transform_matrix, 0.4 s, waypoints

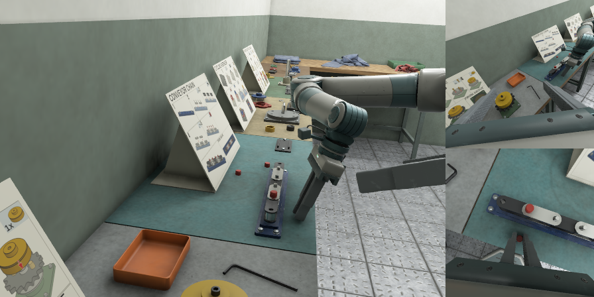R 474 2 17, 31 6 -95, 19 -98 0, 17. L 384 434 305, 77 -46 -44, -56 -82 -12, 128. Base. Camera 512 939 488, 17 -93 -32, -98 -19 6
right matrix: 0.932 0.188 0.311 0.474 0.179 -0.982 0.058 0.002 0.316 0.002 -0.949 0.017; gripper: 0.017
left matrix: 0.305 -0.559 0.771 0.384 -0.343 -0.820 -0.459 0.434 0.888 -0.124 -0.442 0.305; gripper: 0.128
base: 0.000 0.000 0.000

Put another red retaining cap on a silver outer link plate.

right matrix: 0.923 0.233 0.306 0.485 0.222 -0.972 0.071 -0.006 0.314 0.003 -0.949 0.070; gripper: 0.010
left matrix: 0.305 -0.559 0.771 0.384 -0.343 -0.819 -0.459 0.434 0.888 -0.125 -0.442 0.305
